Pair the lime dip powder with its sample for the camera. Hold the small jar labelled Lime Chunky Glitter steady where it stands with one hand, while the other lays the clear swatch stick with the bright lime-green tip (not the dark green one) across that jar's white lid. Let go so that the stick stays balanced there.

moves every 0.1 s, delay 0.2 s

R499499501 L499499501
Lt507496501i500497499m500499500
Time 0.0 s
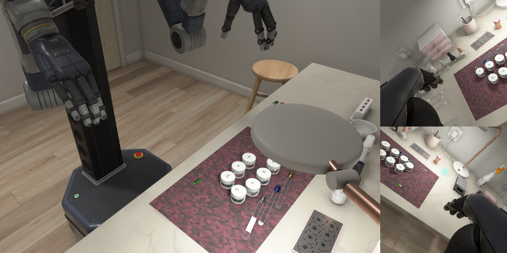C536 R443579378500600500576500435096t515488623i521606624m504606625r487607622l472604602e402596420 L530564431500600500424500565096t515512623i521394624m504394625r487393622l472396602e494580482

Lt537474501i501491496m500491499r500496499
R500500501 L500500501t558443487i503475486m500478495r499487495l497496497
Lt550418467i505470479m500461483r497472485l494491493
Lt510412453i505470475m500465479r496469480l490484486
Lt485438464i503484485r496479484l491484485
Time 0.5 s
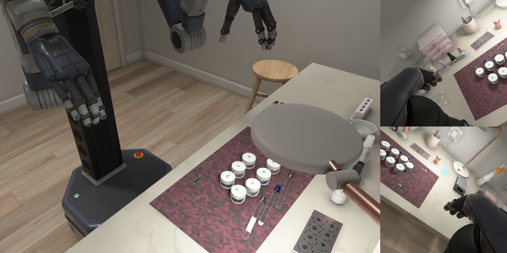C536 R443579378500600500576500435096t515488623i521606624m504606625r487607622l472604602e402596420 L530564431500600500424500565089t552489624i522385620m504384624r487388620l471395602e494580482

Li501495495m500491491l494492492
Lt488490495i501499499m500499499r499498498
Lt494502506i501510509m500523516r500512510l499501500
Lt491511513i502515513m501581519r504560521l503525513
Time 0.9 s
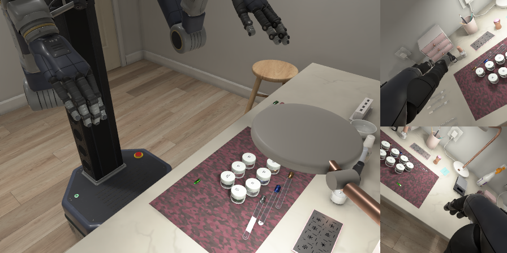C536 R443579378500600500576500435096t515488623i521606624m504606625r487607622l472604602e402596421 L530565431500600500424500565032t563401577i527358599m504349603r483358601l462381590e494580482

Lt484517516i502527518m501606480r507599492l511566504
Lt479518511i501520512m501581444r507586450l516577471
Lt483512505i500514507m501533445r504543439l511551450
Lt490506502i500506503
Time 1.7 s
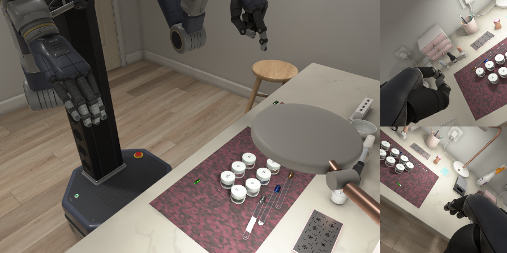C536 R443579378500600500576500435096t515488623i521606624m504606625r487607622l472604602e402596421 L530564431500600500424500565000t533420594i529389621m506460566r490463560l478463556e494580482

Ri496500500m500456485r500458494l502476507
Ri495500500m502445462r502437467l506446496
Rm502459456r503449447l507439468
Ri498500500m502482469r502476457l505461455
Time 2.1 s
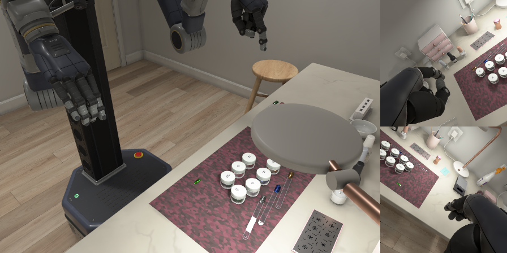C536 R443579378500600500576500435092t515488623i519606624m504584623r487590622l472598605e402596421 L530565431500600500424500565000t533422594i529390621m505460564r490463559l478463554e494580482

Rl501488464
Rm500499494r500500496l500500486
Rt500501500i500499500m500500495r500501495l500501494
R502503498t500509501i500491501 L495504496500503500500
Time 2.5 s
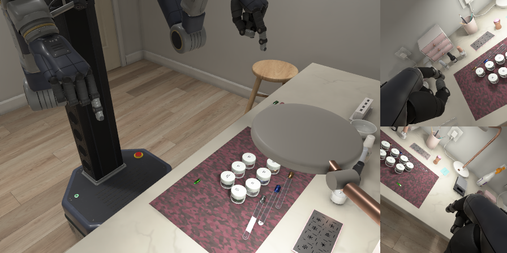C536 R443579378500600500576500435071t515488623i516605624m506544579r490539571l479538566e402596421 L530565431500600500424500565000t533422594i529390621m505460564r490463559l478463554e494580482

R506510493t500513501i500489501 L489512488499508499500
R509516489500499500500t500514499i499485495 L484520481499513499500
R510519487t500512493i500486489 L481525477499515499500
R512521485499499499500t500513486i501486483 L480527475499516499500
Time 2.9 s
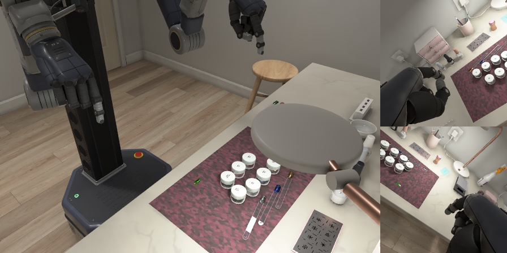C536 R444581376500600500576500435059t515496624i516597625m506544574r490540567l478539560e401596422 L528567429500600500428500569000t533422594i529390621m505460564r490463559l478463554e493581483

R513523484499499499500t500511485i501489488 L479528474499517499500
R513524483t501512489i501490494 L478528473499518499500
R514524483499499499500t501512495i501490499 L478528473498518499500
R514525483t501509498i500494500 L478528473498517499500
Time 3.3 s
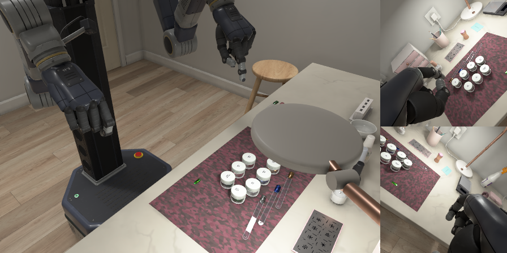C536 R450591369500600500577500436032t516513612i516578609m506544574r490540567l478539560e400597425 L519579417502600499447502585000t533422594i529390621m505460564r490463559l478463554e487586487

R514525483499499500500t501508499i501495500 L478528473498517499500
R514524483499499500500t500499499i501497499r500500499l501500499 L478528473498518499500
R514523483499499499500t500506497i502489495m500500498r500500497l501501498 L478528474499518499500
R513523483t501500500i500498500m500500501r500500499l501500500 L479527474499517499500
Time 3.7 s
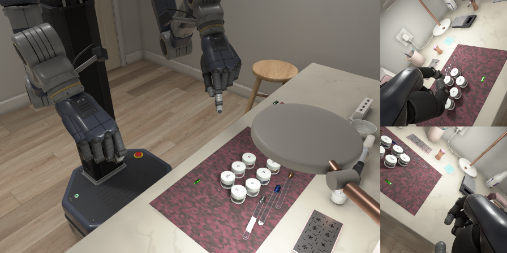C536 R456602361500600500578500437016t517525607i517569608m506544574r490540567l478539560e400597426 L510591405503600497472504596000t533422594i529390621m505460564r490463559l478463554e484589489

R513522484t501502501m500500501r500500501 L479527473498517499500
R513520486499499499500t501502500i500499501m500500501r500500501l500500501 L479527473498518499500
R514518489t500501500i500501500 L479527474498517499500
R514516491 L481525476498516499500
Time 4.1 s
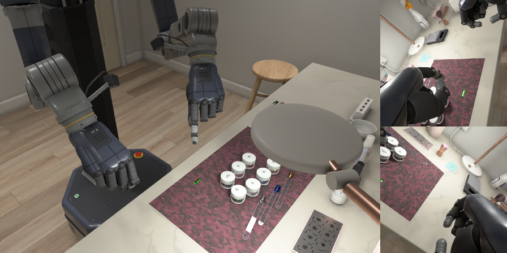C536 R462613354501600500578499438011t518527606i518564607m506543574r490540566l479539559e401597424 L501604392503600495498505600000t533422594i529390621m505460564r490463559l478463554e483588488

R514514492 L483522478498515500500
R513512494 L485519480498513500500
R512511496 L486517483499511499500
R511509496 L488514486499509499500
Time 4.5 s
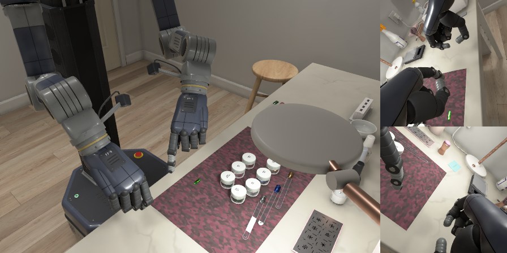C536 R469620349501600499579499439010t518529606i518565607m506543574r490540566l479539560e403596422 L492616381502600493523506597000t533422594i529390621m505460564r490463559l478463554e484585482

R510508497 L490511488499508500500
R506505498 L494507493499506500500
R503501500 L498502498
hold
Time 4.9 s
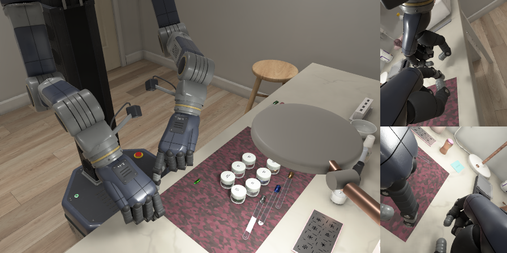C536 R474625347501600499579498439010t518529606i518565607m506543574r490540566l479539560e405595420 L487623374502600492537506593000t533422594i529390621m505460564r490463559l478463554e484581476

L500499501
R499499501
hold
hold
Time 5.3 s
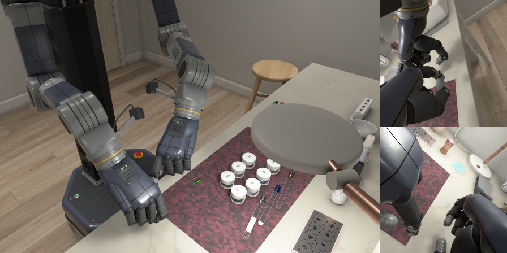C536 R475626346502600499579498439010t518529606i518565607m506543574r490540566l479539560e405595419 L487623373502600492539507592000t533422594i529390621m505460564r490463559l478463554e484580476

L500499502
R500498502 L500498503
hold
hold
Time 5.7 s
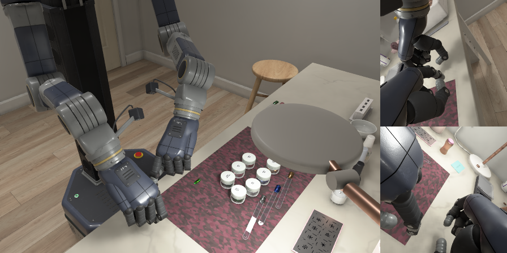C536 R474626346502600499579498439010t518529606i518565607m506543574r490540566l479539560e405595419 L487623373502600492539507592000t533422594i529390621m505460564r490463559l478463554e484580476

L500501501
L500506500500500501500
L500511500500500502500
L501514500501500502500
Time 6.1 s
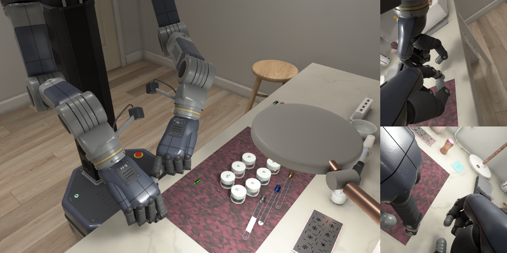C536 R474626346502600499579498439010t518529606i518565607m506543574r490540566l479539560e405595419 L487624373502600492539507592000t533422594i529390621m505460564r490463559l478463554e484580476

L501513500501500502500
L500510500500500502500
L500507500
L501503501500500501500
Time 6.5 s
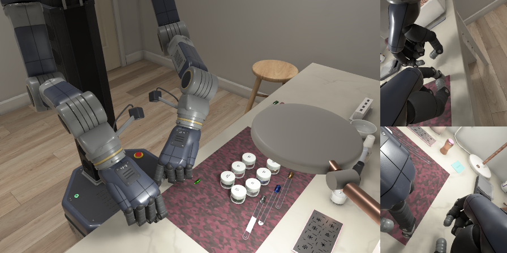C536 R474626346502600499579498439010t518529606i518565607m506543574r490540566l479539560e405595419 L487630373498600493539507592000t533422594i529390621m505460564r490463559l478463554e484579474

hold
L500500502
hold
hold
hold
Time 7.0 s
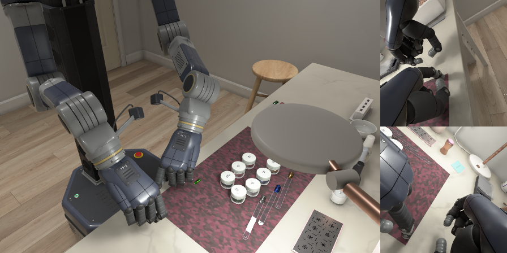C536 R474626346502600499579498439010t518529606i518565607m506543574r490540566l479539560e405595419 L487631372497600493539508592000t533422594i529390621m505460564r490463559l478463554e484579474

L500501501
L500502501
L500502502
L500503502
hold
L499502501501500499500i500502501
